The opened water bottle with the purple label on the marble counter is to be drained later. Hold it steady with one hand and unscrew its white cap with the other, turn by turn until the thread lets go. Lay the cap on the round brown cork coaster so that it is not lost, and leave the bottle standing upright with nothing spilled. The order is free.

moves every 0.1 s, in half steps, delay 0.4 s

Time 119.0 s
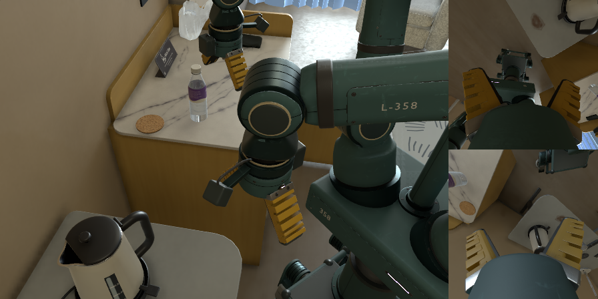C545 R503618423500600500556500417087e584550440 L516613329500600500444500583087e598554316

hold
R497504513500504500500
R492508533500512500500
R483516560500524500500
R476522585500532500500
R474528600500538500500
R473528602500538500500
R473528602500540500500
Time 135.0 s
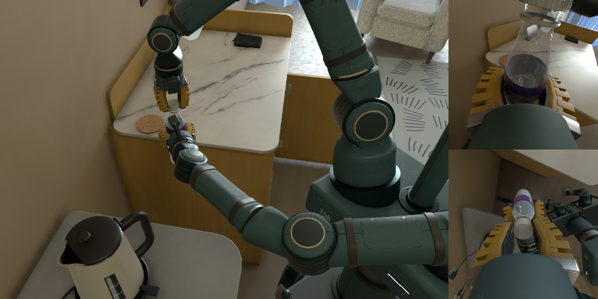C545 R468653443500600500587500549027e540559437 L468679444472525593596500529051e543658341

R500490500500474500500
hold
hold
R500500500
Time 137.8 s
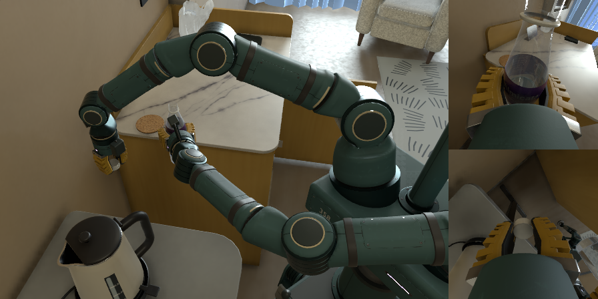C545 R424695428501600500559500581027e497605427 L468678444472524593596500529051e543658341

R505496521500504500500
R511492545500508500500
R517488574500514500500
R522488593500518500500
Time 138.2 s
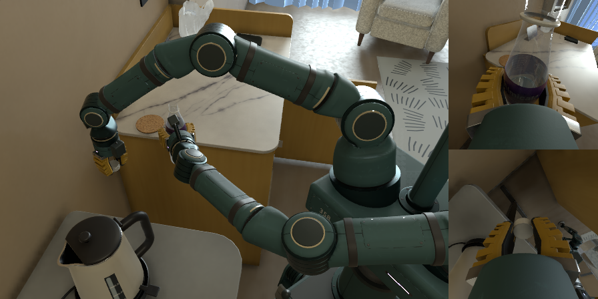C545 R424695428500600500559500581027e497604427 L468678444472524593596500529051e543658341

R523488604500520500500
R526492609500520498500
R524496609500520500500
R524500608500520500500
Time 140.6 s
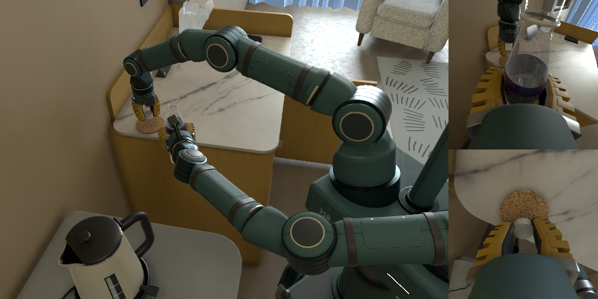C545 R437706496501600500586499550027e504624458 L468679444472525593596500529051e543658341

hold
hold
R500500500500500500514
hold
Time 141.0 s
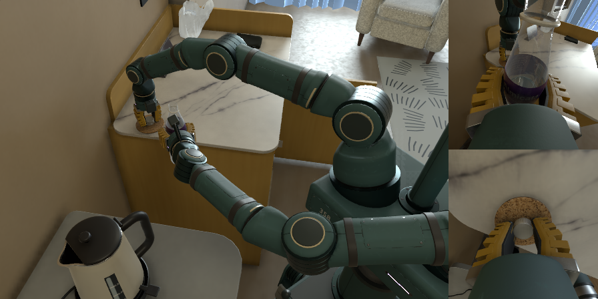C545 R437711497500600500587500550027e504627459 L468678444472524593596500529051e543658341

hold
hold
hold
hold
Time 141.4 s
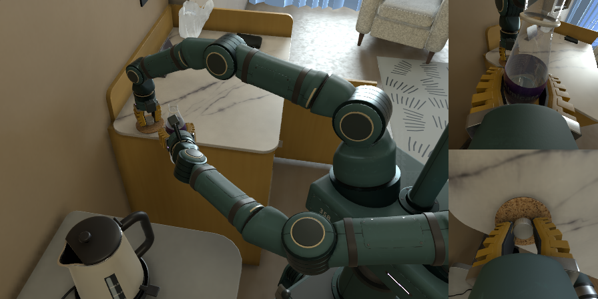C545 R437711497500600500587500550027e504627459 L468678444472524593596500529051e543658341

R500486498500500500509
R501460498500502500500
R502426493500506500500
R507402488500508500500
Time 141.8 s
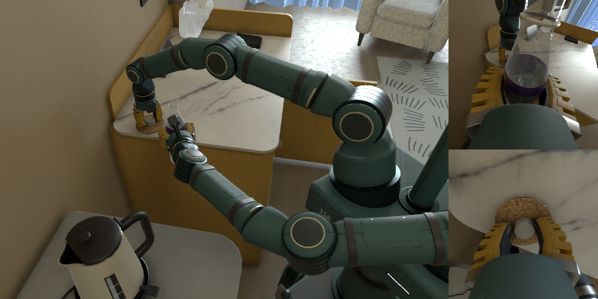C545 R437711497500600500587500550038e504627459 L468678444472524593596500529051e543658341

R511388481500510500500
R516390475500508498500
R519388468500508498500
R523392461500510500500e531404467
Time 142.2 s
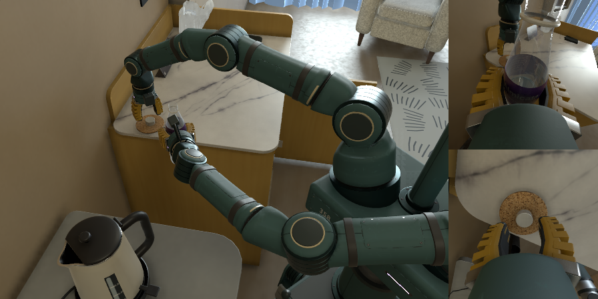C545 R437697495500600500588500547048e506615457 L468678444472524593596500529051e543658341

R527398454500510500500
R532400446500508498500
R534408442500508498500
R539414434498508500500
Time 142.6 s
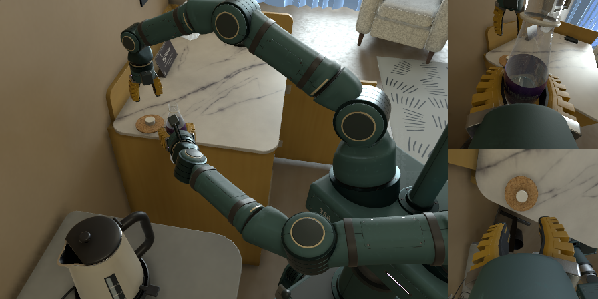C545 R441674489500600500591500541048e512595453 L468678444472524593596500529051e543658341

R543422425498510500500
R547430418500510498500
R549446411500508498500
R553462408500508498500
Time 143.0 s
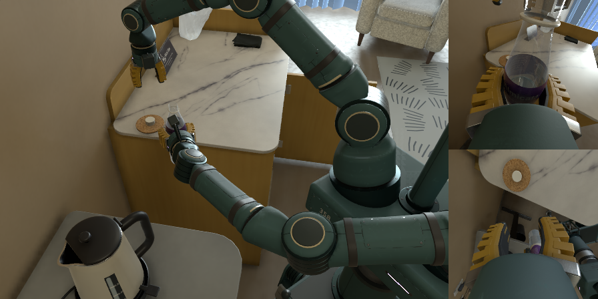C545 R449654477499600500594501535048e522577446 L468679444472524593596500529051e543658341

R555480407500508498500
R550498415500508498500
R538510430500506500500
R525516452500504500500
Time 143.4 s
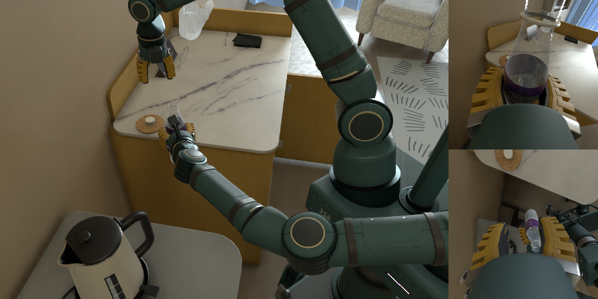C545 R459643459500600500596500529048e536563440 L468679444472524593596500529051e543658341

R514514474
hold
hold
hold
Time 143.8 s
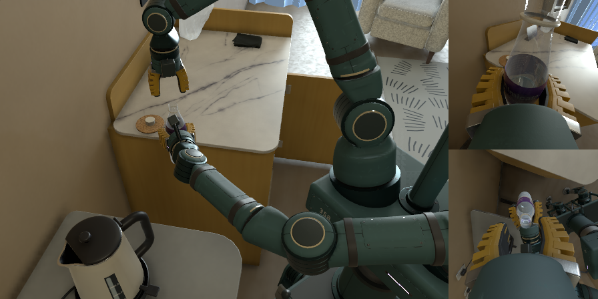C545 R468644445499600501597500525048e544558437 L468678444472524593596500529051e543658341

R502524500
R502548500
R500550500
R500538500
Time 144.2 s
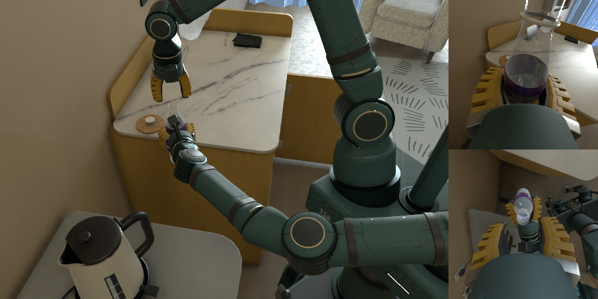C545 R468644443500600500597500525048e544558437 L468678444472524593596500529051e543658341

R502520500
R502510500
R498504500
hold
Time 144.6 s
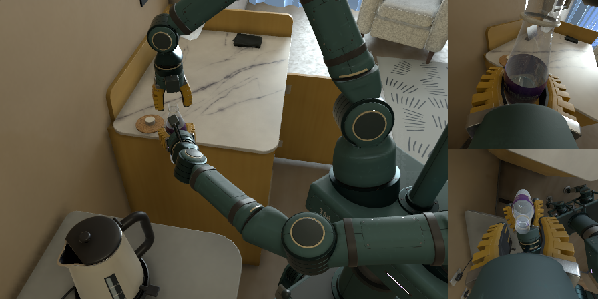C545 R468653443500600500597500524048e540560437 L468679444472525593596500529051e543658341

hold
R502498500500500500460
R502500500500500500460
R500500500500500500460
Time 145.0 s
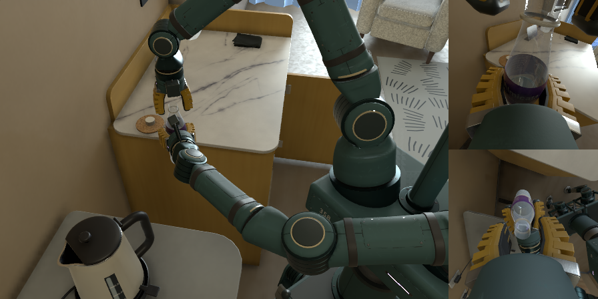C545 R469655443500600500597500525048e539560437 L468678444472524593596500529051e543658341

hold
R500500500500500500461
hold
hold
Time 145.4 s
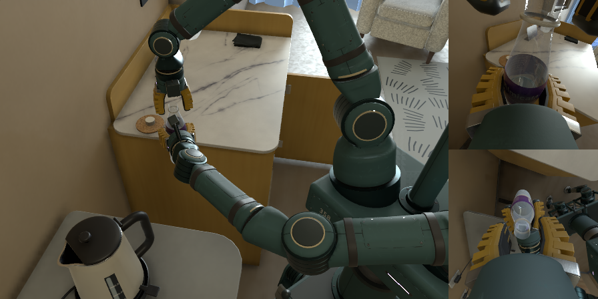C545 R469655443500600500597500524039e539560437 L468678444472524593596500529051e543658341

L500498500500500500490
L500498500500498500490
hold
hold
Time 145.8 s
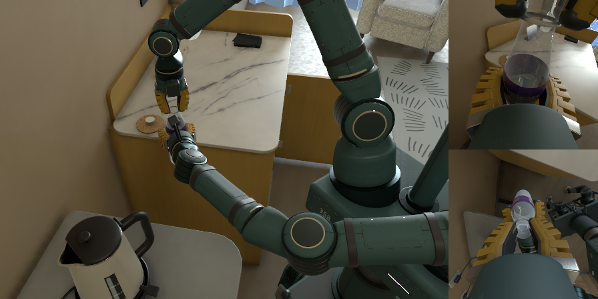C545 R469655443500600500597500525019e539560437 L468679444472524593596500528053e543658341

hold
hold
hold
L498496500500498500519
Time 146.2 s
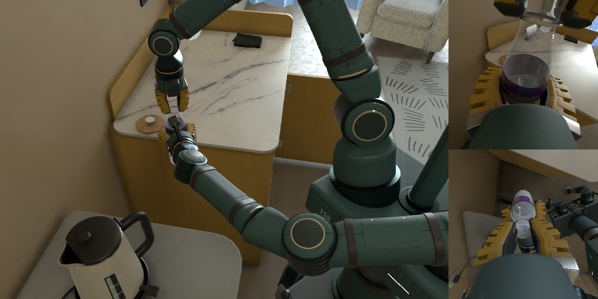C545 R469655443500600500597500525019e539560437 L468679444472524593596500529056e543658341

hold
hold
hold
hold
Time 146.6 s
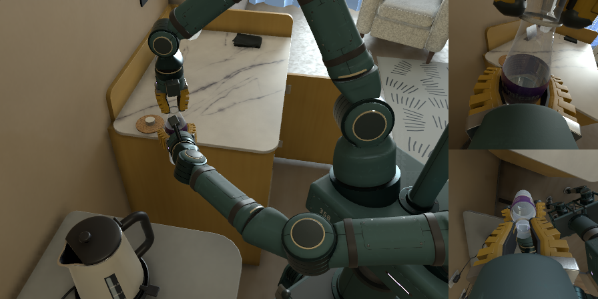C545 R469655443500600500597500525019e539560437 L468678444472524593596500529074e543658341

hold
R501498512500502500500 L504500484500500500508
R505498528500506500500 L510500466
R511498551500510500500 L514498449
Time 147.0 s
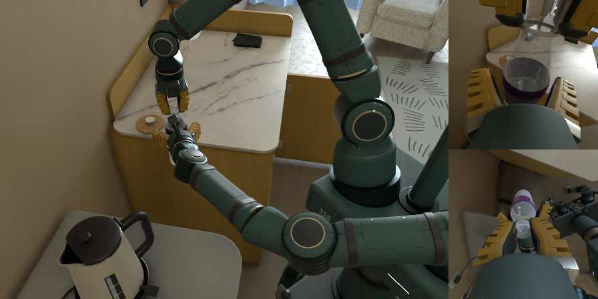C545 R469655443500600500597500524019e539560437 L468678444472524593596500529079e543658341

R514496569500512500500 L518496442
R517498589500514500500 L520490433
R518498594500516500500 L520488435
R519498596500518500500 L517486438
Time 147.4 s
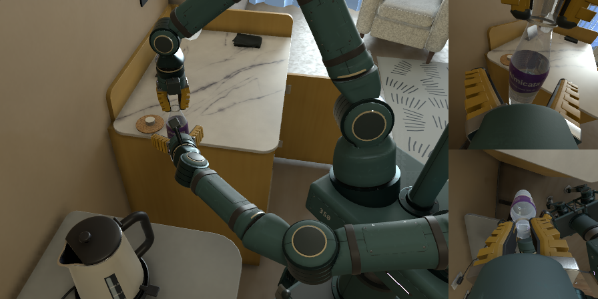C545 R470655448500600500598500521019e540560438 L470678439472524593596500529087e543658333

R520498600502518500500 L516484442
R519500598502516500500 L514486457
R518500603500516500500 L509490471
R517504599500518500500 L505494488
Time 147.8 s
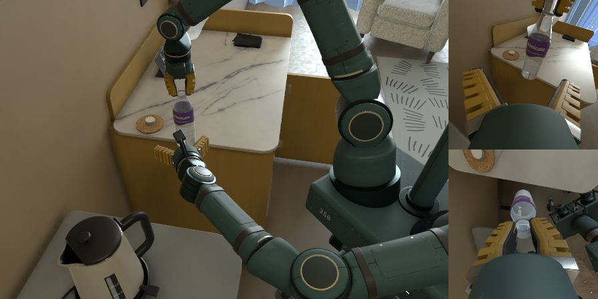C545 R473655468500600499600500509019e540562442 L474676425471524593596500530087e544656317

R519508598502518500500
R517514589502516501500 L500500500
R513518575500512502500
R509520551500510500500
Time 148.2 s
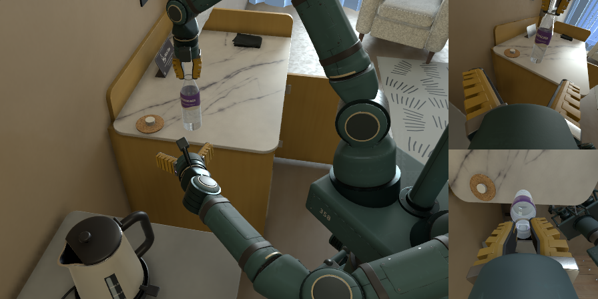C545 R477655489500600499600500497019e537565447 L476673418471524593596500529087e546654310

R505520528
R502522510502504500500
R500520502
R500518498
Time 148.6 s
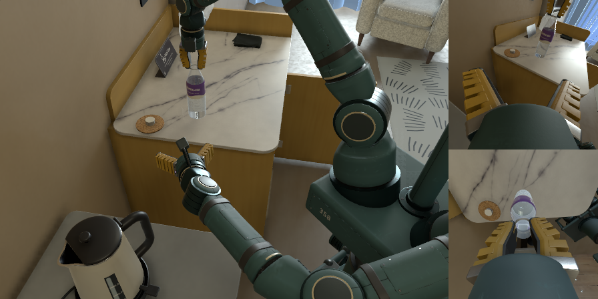C545 R479659505500600499599500487019e533571453 L476673418472524593596500529087e546654310

R500512500
hold
hold
hold
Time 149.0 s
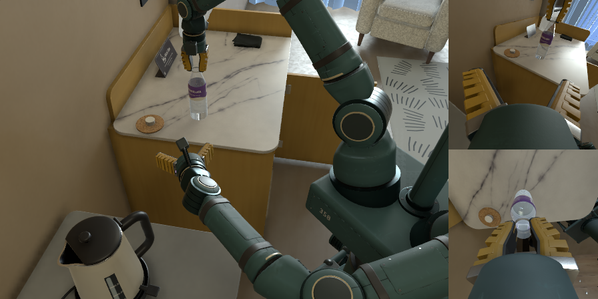C545 R480664506500600500599500485019e531573454 L476673418472524593596500529087e546654310

hold
hold
R500496498
hold
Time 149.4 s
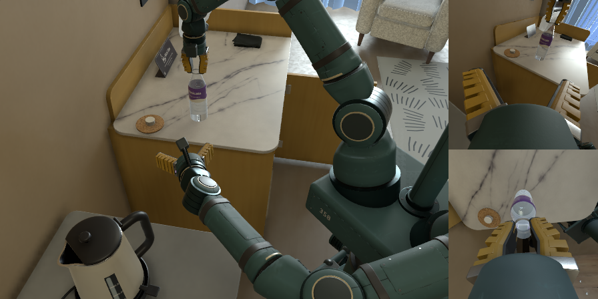C545 R480665506500600500599500485019e531574454 L476673418472524593596500529087e546654310

hold
hold
R500500500
R500502500
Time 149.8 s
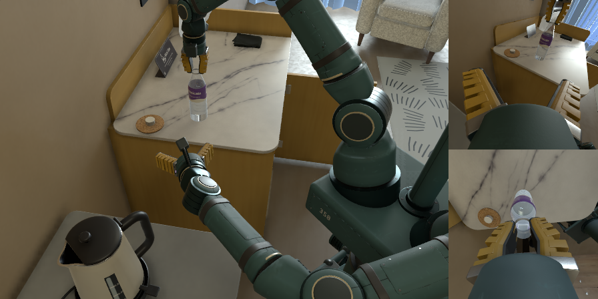C545 R480664506500600500599500485019e531573454 L476673418472524593596500529087e546654310

R500502500
hold
hold
R502500500
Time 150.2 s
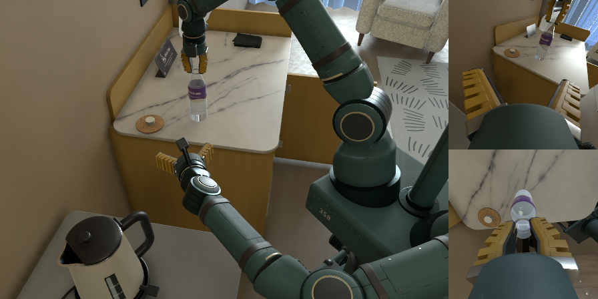C545 R480665506500600500599500485019e531574454 L476673418472524593596500529087e546654310

R500502500
R500502500
hold
hold
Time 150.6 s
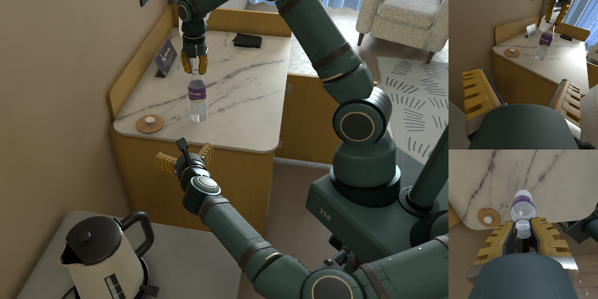C545 R480665506500600500599500485019e531574454 L476673418472524593596500529087e546654310

hold
hold
R500504500
hold
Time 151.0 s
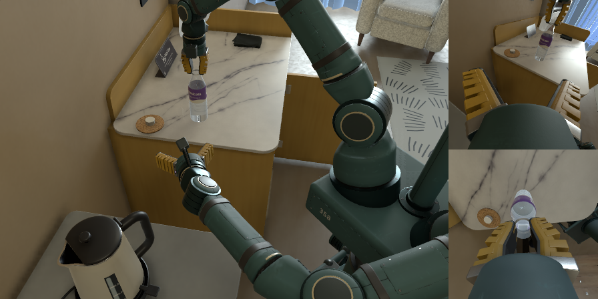C545 R480665506500600500599500485019e531574454 L476673418472524593596500529087e546654310

hold
R500500500
hold
hold
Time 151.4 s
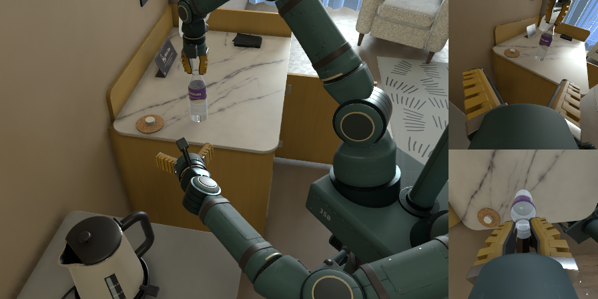C545 R480665506500600500599500485019e531574454 L476673418472524593596500529087e546654310

hold
R500500500500500500524
hold
hold
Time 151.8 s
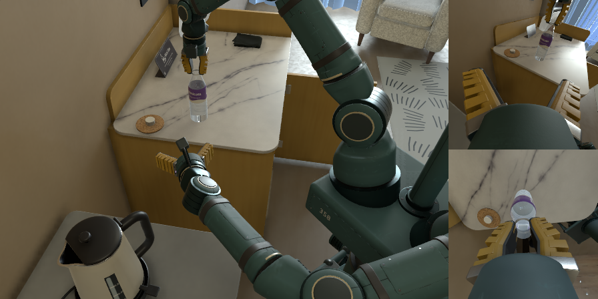C545 R480665506500600500599500485019e531574454 L476673418472524593596500529087e546654310

hold
hold
hold
R500494500500500500513
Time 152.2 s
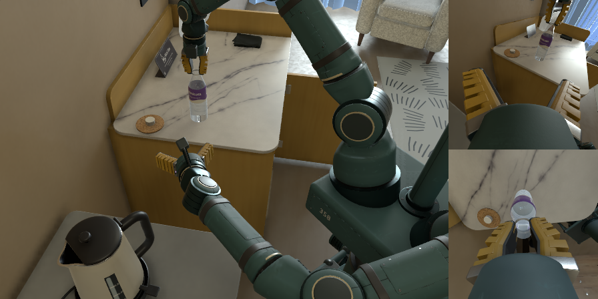C545 R480665506500600500599500485020e531574454 L476673418472524593596500529087e546654310

R498478500
R498456500
R500432500
R502416500500500500535
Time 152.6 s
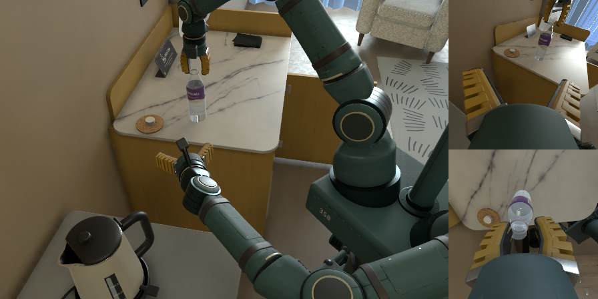C545 R480665506500600500599500485051e531574454 L476673418472524593596500529087e546654310

R502414500
R500422500
R498436500
R500458500
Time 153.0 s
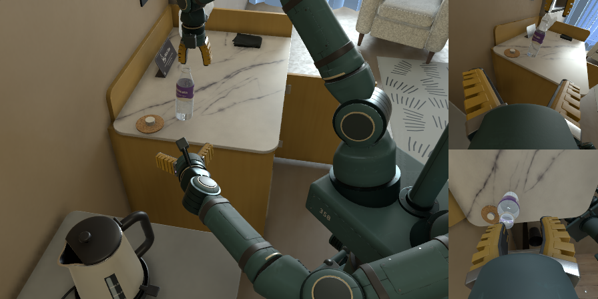C545 R480652506500600500599500486068e535569452 L476673418472524593596500529087e546654310

R500480500
hold
hold
hold
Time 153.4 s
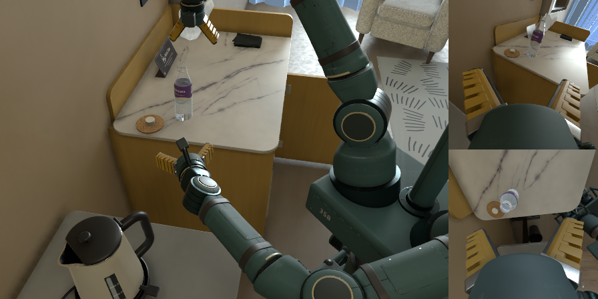C545 R480639506500600500599500485087e538566450 L476673418472524593596500529087e546654310

hold
hold
hold
hold
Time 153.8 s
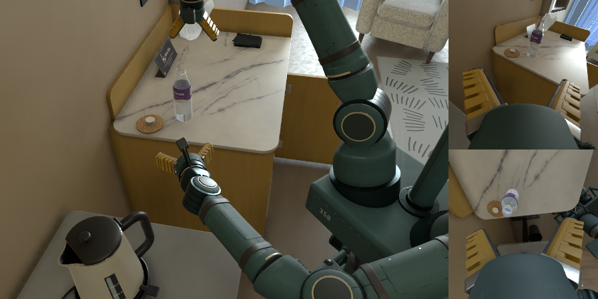C545 R480638506500600500599500485087e539566450 L476673418472524593596500529087e546654310

hold
hold
hold
hold
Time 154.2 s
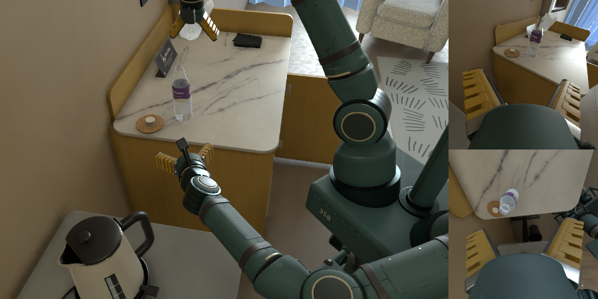C545 R480638506500600500599500485087e539566450 L476673418472524593596500529087e546654310

hold
hold
hold
hold
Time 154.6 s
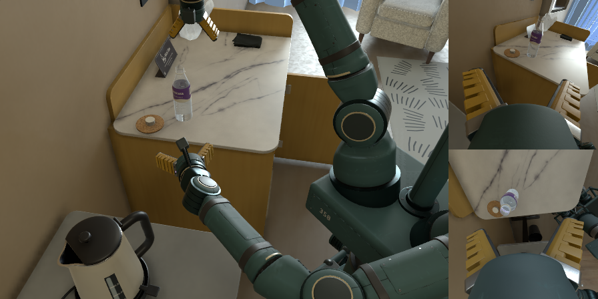C545 R480638506500600500599500485087e539566450 L476673418472524593596500529087e546654310

hold
R476518502500500500460
R452536504
R437560506
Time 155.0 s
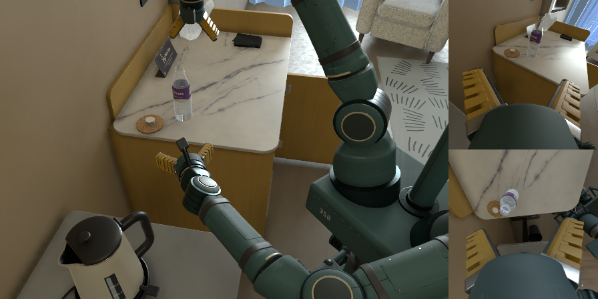C545 R480638506500600500599500485087e539566450 L476673418472524593596500529087e546654310

R442566507
R462558504
R482542501
R494522501
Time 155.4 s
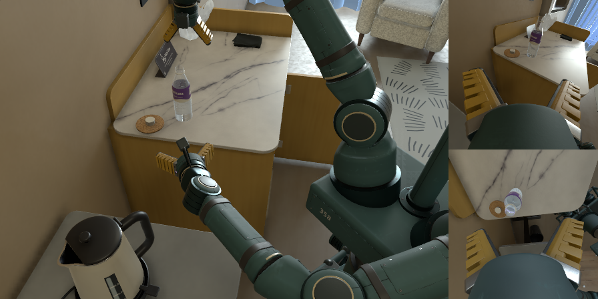C545 R472645507501600500599499485085e531572452 L476674418472524593596500529087e546654310

hold
R500500500
hold
hold
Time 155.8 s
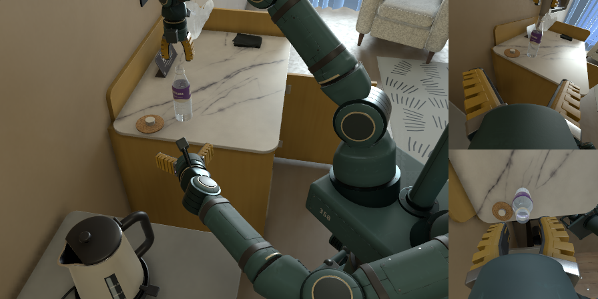C545 R466654507500600500599500486048e526578454 L476673418472524593596500529087e546654310

hold
R500524500
R500548500
R500552500
R500536500
R502520500
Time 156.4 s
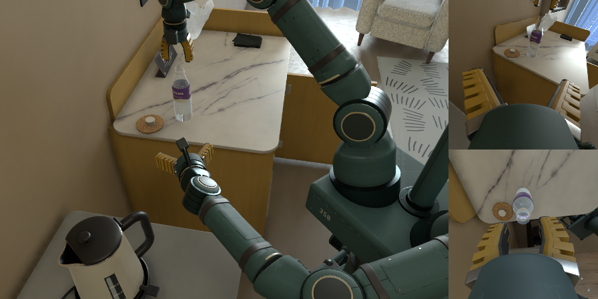C545 R466655507500600500599500485048e526579454 L476673418472524593596500529087e546654310

R500510500
hold
hold
R500500500500500500465
